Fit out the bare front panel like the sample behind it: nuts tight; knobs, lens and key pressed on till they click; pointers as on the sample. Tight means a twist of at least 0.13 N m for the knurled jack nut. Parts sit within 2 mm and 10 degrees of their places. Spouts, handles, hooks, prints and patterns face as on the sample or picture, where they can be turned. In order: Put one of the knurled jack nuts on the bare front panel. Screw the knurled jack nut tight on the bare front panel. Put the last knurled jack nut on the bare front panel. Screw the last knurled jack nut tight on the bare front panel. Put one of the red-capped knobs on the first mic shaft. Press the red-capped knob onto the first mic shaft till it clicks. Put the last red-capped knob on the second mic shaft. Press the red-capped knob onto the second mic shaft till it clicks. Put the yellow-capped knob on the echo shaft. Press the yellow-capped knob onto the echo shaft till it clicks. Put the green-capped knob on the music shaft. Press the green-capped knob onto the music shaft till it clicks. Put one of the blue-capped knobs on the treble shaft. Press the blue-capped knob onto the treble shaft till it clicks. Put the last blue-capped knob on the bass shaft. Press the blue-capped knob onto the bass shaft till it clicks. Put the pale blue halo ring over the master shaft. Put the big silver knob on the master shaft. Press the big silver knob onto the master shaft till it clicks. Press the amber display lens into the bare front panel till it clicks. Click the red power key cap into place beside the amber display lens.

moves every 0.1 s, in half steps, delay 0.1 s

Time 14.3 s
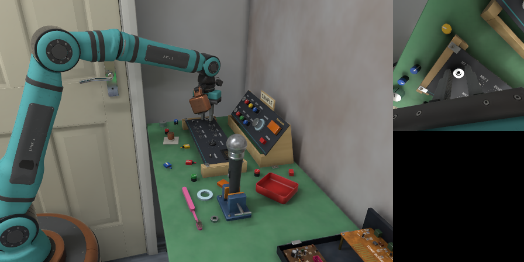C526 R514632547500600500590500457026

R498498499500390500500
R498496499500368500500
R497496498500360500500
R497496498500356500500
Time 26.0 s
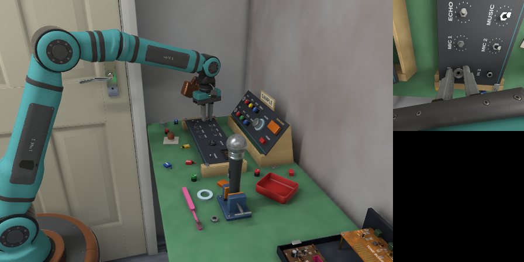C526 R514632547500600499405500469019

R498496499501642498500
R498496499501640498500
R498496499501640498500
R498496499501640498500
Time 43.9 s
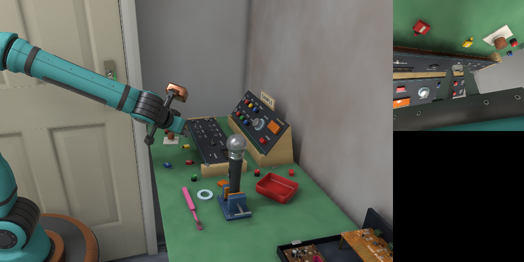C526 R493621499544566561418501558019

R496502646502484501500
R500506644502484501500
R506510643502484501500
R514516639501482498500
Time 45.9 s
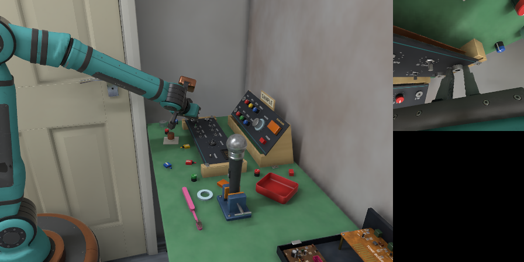C526 R500630545531566568409500541019

R500500500500500500510
R500500500500500500509
hold
R498496499
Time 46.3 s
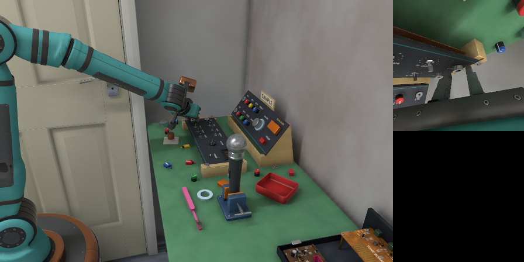C526 R500630546530566568409500541028

hold
R497496498486498505500
R497498498473498512500
R497498498462500516500
R498500496455502519500
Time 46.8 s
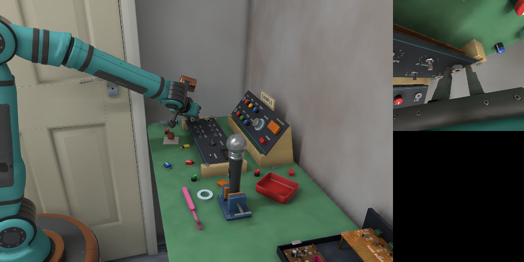C526 R500630546527573563408500540028

R498500496453502519500
R499500494453500519500
R499500492453500519500
R497500490453500519500
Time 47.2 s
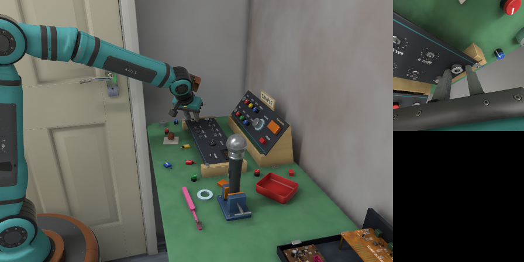C526 R500630545519587545408500540028

R497500490453502519500
R496500492453500519500
R498500493454500520500
R496500495458494518500
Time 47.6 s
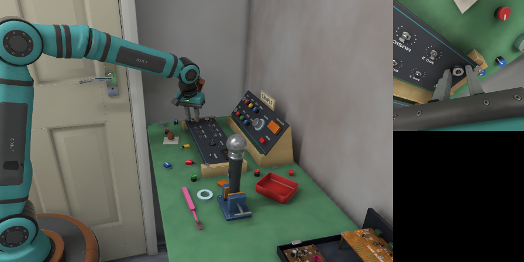C526 R500631544509598520409500540028

R498500496469460511500
R497498498482418504500
R497496498493386500500
R497496498497374500500
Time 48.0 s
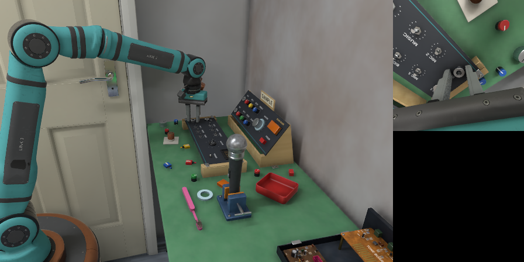C526 R500632544500600501403500523028

R498498499500370500500
R498498499500370500500
R498498499500368500500
R498496499500368500500
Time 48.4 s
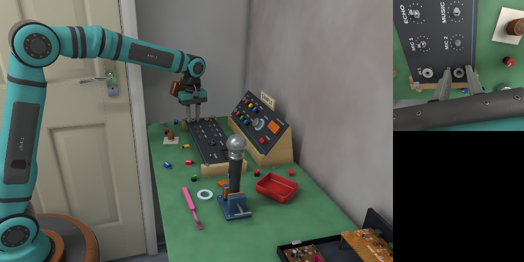C526 R500632544501600500417501444028

R498498499499368502500
R498498499499374502500
R498498499500396500500
R498496499500424500500
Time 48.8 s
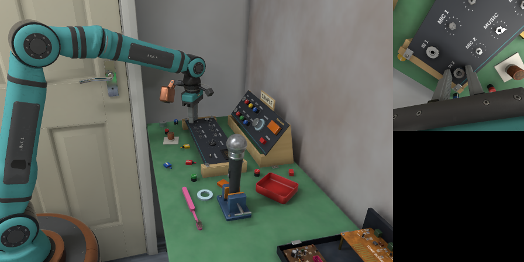C526 R500632544500600500468500405028

R497496498500456500500
hold
hold
R498496499500500500472
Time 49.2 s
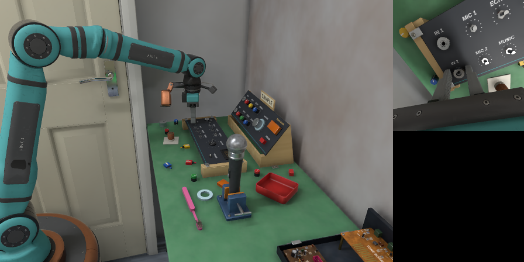C526 R500632544500600500502500400028

hold
hold
hold
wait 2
R498496499500544500500
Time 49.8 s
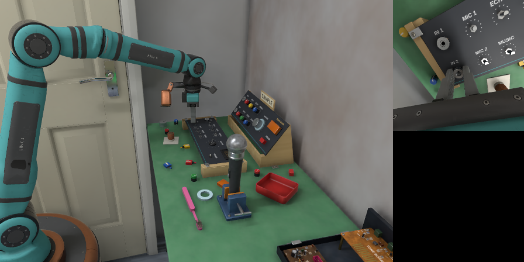C526 R500632544500600500501500400018

R498496499500590500500
R498496499501626498500
R498496499501638498500
R498496499501640498500
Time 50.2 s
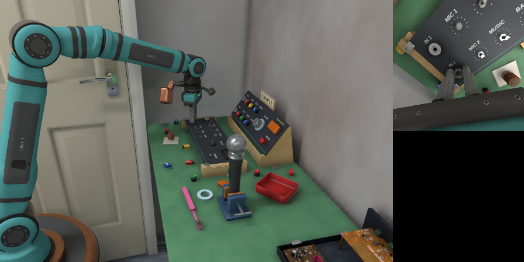C526 R500632543500600500464500407018

R497496500501642498500
R497496500501642498500
R497496500501644498500
R497496500501644498500
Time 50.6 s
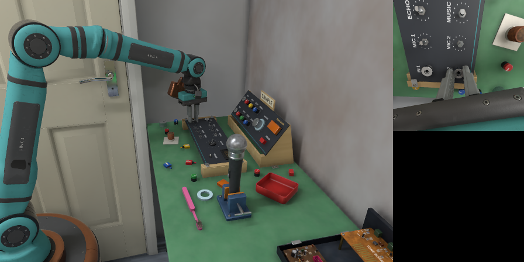C526 R499632543500600499404500471018

R497496500501642498500
R497496500501642498500
R497496500501642498500
R497496500501644498500
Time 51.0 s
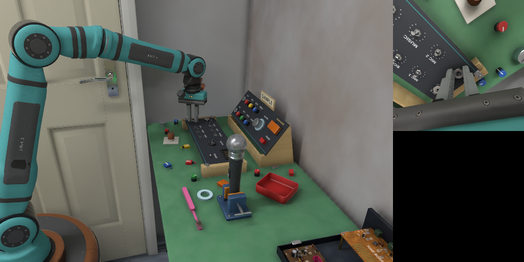C526 R499632543500600499413500550018

R499496502501644498500
R499496502501642498500
R499496502501642498500
R500496500500642497500
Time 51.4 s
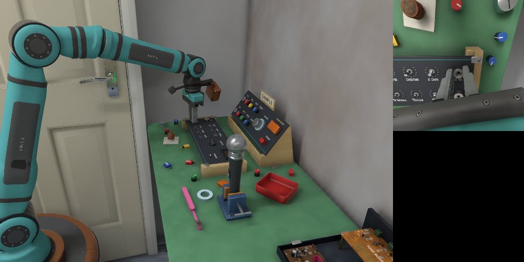C526 R499632543499600500467500594018

R500496500500644497500
R500496500500644497500
R500496500500642500500
R500496500500642500500
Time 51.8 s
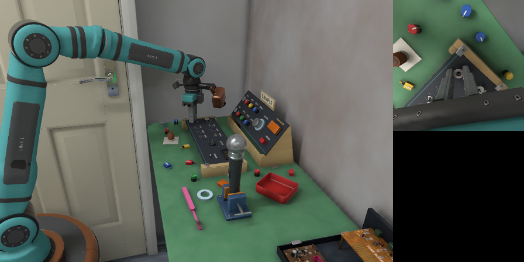C526 R499632544500600500555500584018

R500496500500642500500
R500496500500644500500
R500496500500642500500
R498496499500630500500
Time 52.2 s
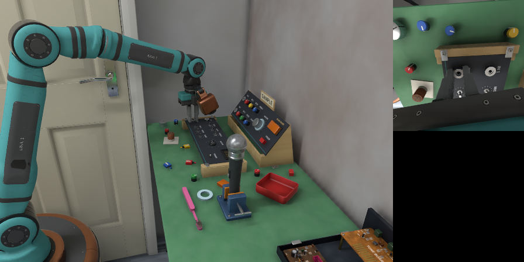C526 R499632544500600500598500518018

R498496499500610500500
R498496499500574500500
hold
hold
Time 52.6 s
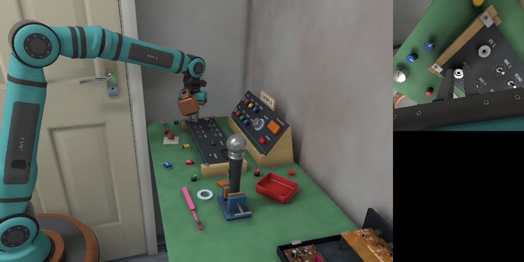C526 R500632544500600500592500461018

hold
hold
hold
R498496499500500500510
R498496499500500500508
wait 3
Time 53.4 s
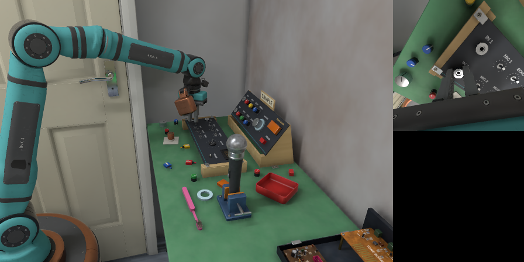C526 R500632544500600500591500458018

hold
hold
hold
R498496499500476500500
R498496499500432500500
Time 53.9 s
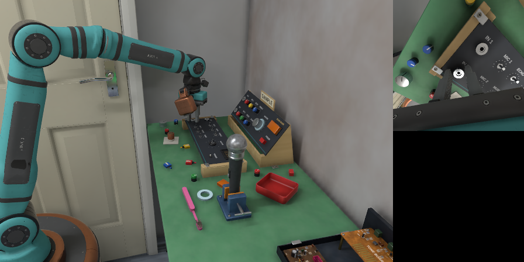C526 R500632544500600500591500459026

R498496499500392500500
R498498499500368500500
R498498499500358500500
R497498498500356500500
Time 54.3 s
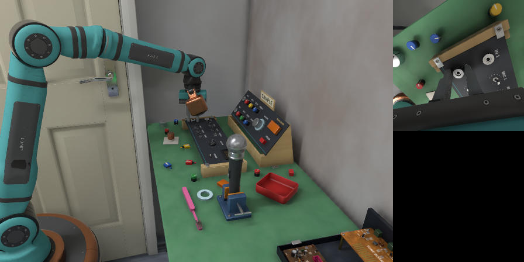C526 R500632544500600500600500505026

R497496498500356500500
R497496498501356498500
R498496499501356498500
R498498499500354500500
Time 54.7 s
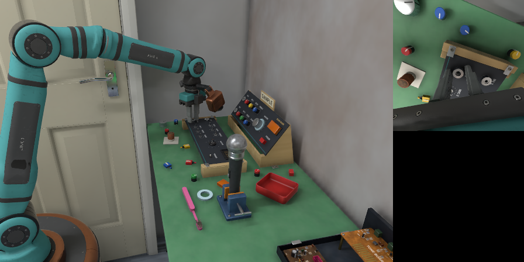C526 R499632544500600500556500583026

R498498499500354500500
R498498499500356500500
R498496499500356500500
R497496498500356500500
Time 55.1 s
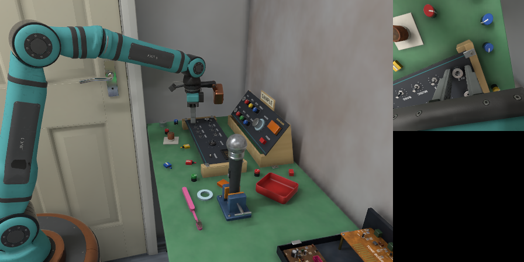C526 R500632544500600500477500597026

R498496499500356500500
R500498497502356501500
R500498497502356501500
R500498497500354500500
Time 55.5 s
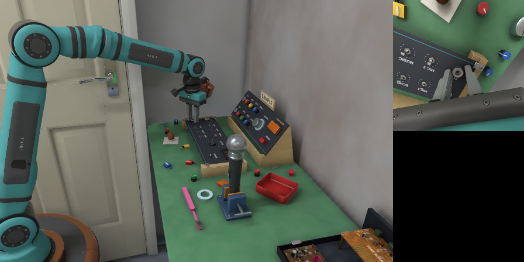C526 R499632544501600500419501558026

R497496498500354500500
R498496499500354500500
R498496499500356500500
R498498499500356500500
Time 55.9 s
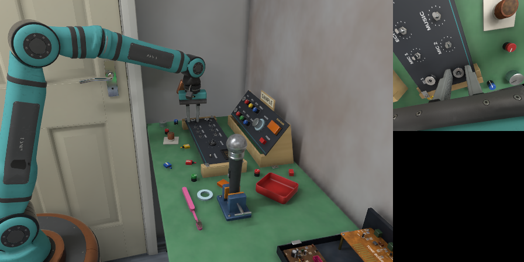C526 R500632544501600500405501469026

R498498499499356502500
R498498499499356502500
R498498499500356500500
R498496499500356500500
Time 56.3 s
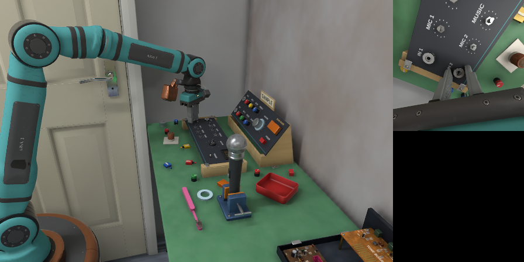C526 R500632544500600500458500409026

R497496498498372499500
R498496499498400499500
R498498499498434499500
R498498499500466500500
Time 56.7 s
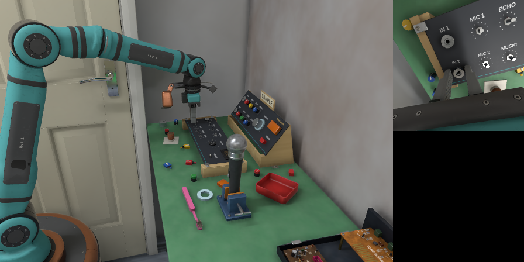C526 R500632544500600500525500403026

hold
hold
R498496499500500500474
hold
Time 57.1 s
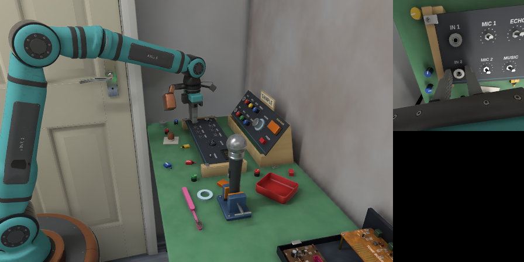C526 R500632544500600500534500406026

hold
hold
R498496499500524500500
R498496499500566500500
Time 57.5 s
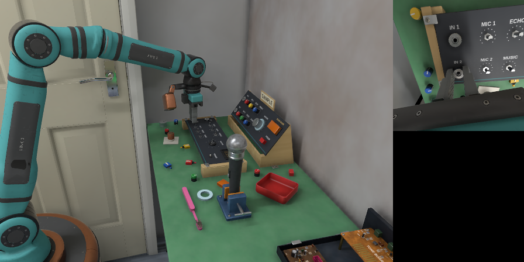C526 R500632544500600500534500406018

R498496499500606500500
R497496500501630498500
R497496500501638498500
R497496500501640498500
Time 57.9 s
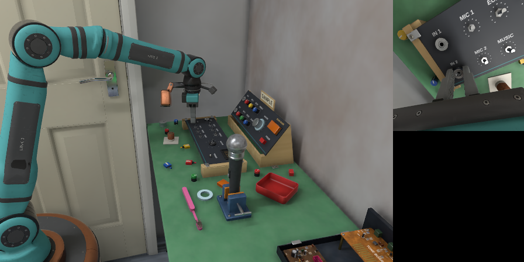C526 R500632544500600500487500401018

R497496500501640498500
R497496500503642500500
R497496500503642500500
R499496502501642498500
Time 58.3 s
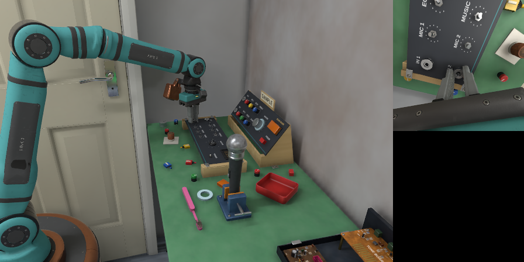C526 R500632543500600499420500440018

R499496502501642498500
R499496502501642498500
R499496502501640498500
R499496502501640498500
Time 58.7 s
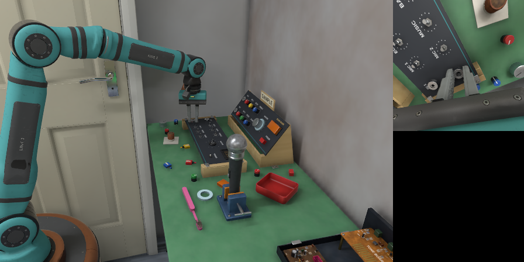C526 R499632543500600499401500516018

R499496502501640498500
R499496502501642498500
R500496500501642498500
R500496500500642497500
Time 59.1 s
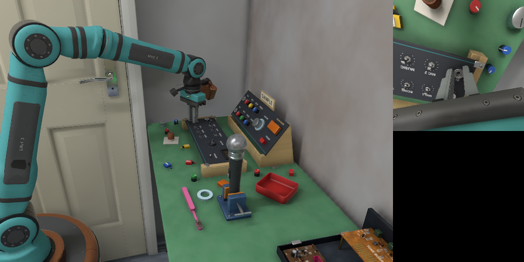C526 R499632543499600500451500587018

R500496500500642497500
R500496500500642497500
R500496500500642497500
R500496500500640497500
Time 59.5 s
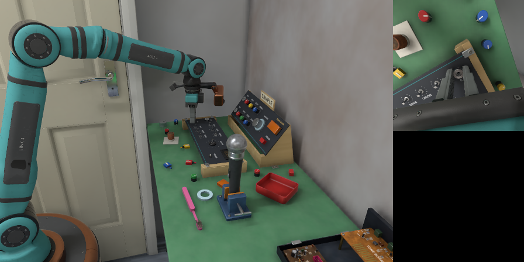C526 R499632544499600500519500598018

R500496500498640499500
R500496500498640499500
R500496500500642500500
R500496500500642500500
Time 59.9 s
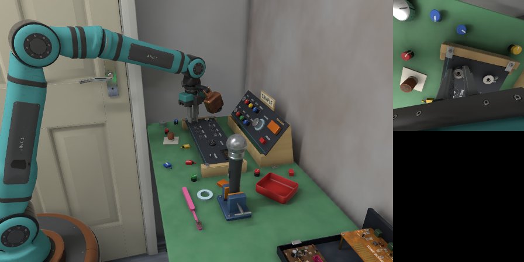C526 R499632544500600500589500546018

R498496499500634500500
R498496499500622500500
R498496499500592500500
R498496499500556500500
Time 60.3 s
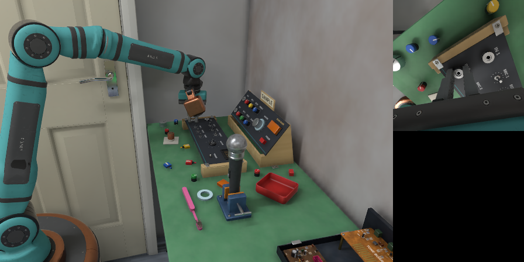C526 R499632544500600500596500474018

hold
hold
hold
hold
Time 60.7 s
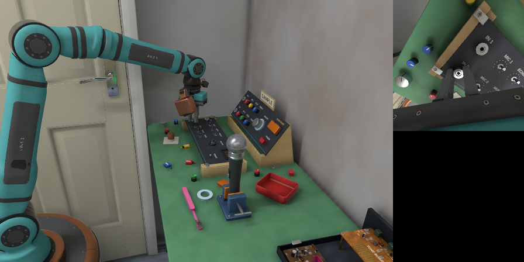C526 R500632544500600500591500458018

hold
hold
R498496499500500500510
R498496499500500500508
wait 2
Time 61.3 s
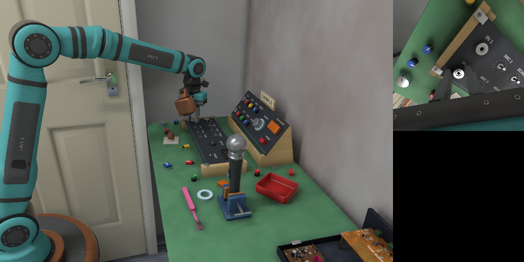C526 R500632544500600500591500458026

R498498499500476500500
R498496499500432500500
R498496499500390500500
R497496498500366500500
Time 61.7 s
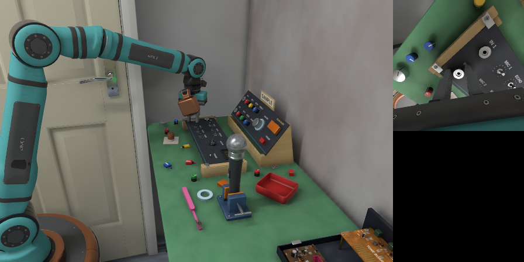C526 R500632544500600500597500477026

R497498498500358500500
R497498498501356498500
R498498499501356498500
R498496499501356498500
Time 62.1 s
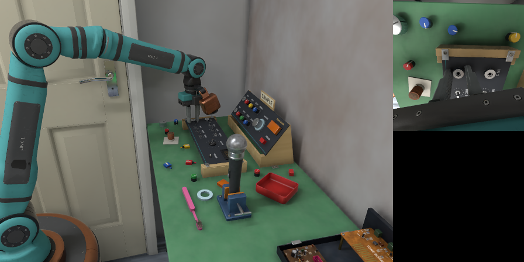C526 R499632544500600500584500554026

R500496497500356500500
R498496499500356500500
R498496499500354500500
R498496499501354498500
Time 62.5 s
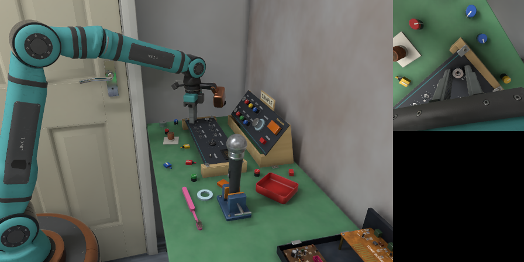C526 R500632544500600500518500598026

R498496499501356498500
R498498496500356500500
R497498498500356500500
R498498499500356500500
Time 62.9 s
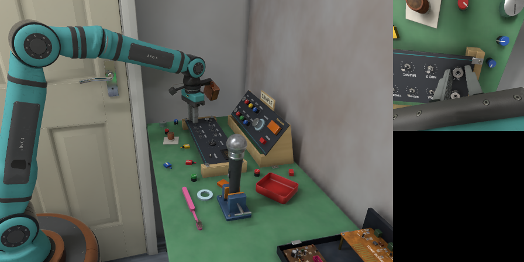C526 R500632544500600500440500580026

R498496499500356500500
R498496499500356500500
R500496497500354500500
R500498497500354500500
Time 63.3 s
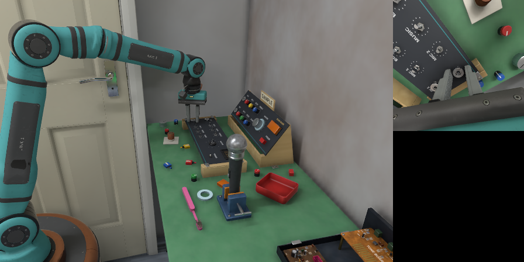C526 R499632544501600500401501510026

R498498499499356502500
R498498499499356502500
R498496499499356502500
R498496499500356500500
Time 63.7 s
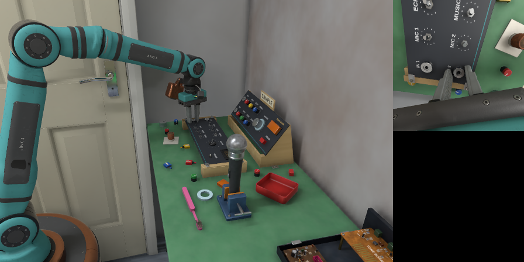C526 R500632544500600500425500434026

R498496499500356500500
R498498499500356500500
R498498499500370500500
R498498499500400500500
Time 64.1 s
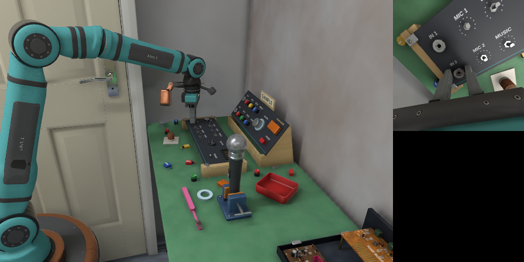C526 R500632544500600500497500400026

R497496498500434500500
hold
hold
hold
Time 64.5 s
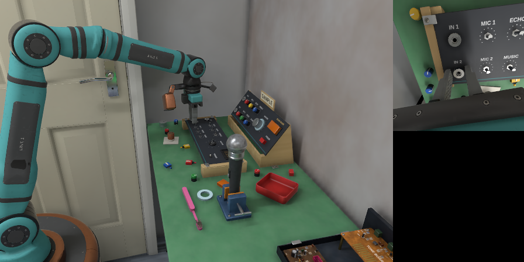C526 R499632544500600500534500406026

R498498499498500499474
hold
hold
R498496499500500500500
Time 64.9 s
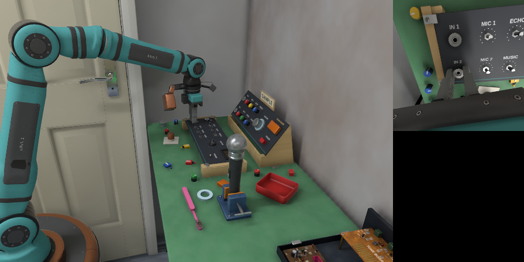C526 R500632544500600500534500406018

R498496499500524500500
R498496499500566500500
R498498499500606500500
R498498499500630500500
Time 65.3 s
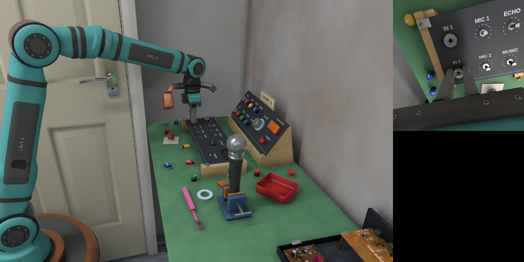C526 R500632544500600500506500400018

R498498499500638500500
R498498499500640500500
R497498500500640500500
R497498500501640498500
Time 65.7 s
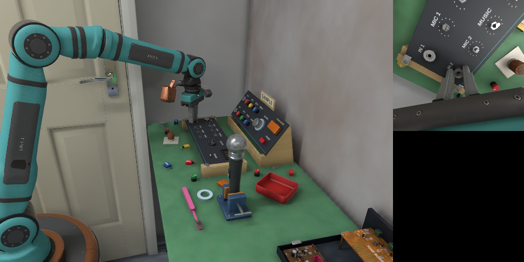C526 R500632544500600500434500425018

R499498502501640498500
R499498502501642498500
R500498500501642498500
R500498500501642498500
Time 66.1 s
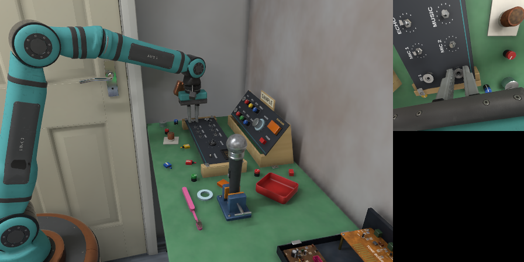C526 R499632543500600500401500486018

R500498500501640498500
R500496500501640498500
R499496502501640498500
R499496502501642498500
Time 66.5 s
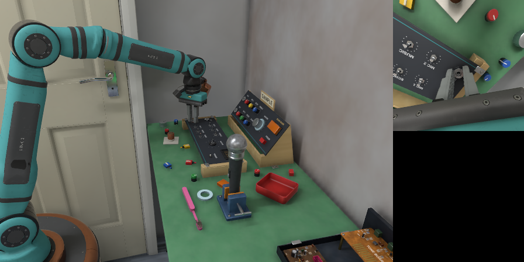C526 R499632543500600500427500569018

R500498500501642498500
R500498500501642498500
R500498500501640498500
R500496500500640497500
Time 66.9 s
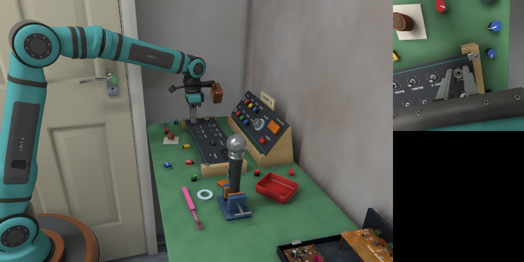C526 R499632544500600500490500599018

R500496500498640499500
R500498500500640500500
R500498500500642500500
R500498500498642499500
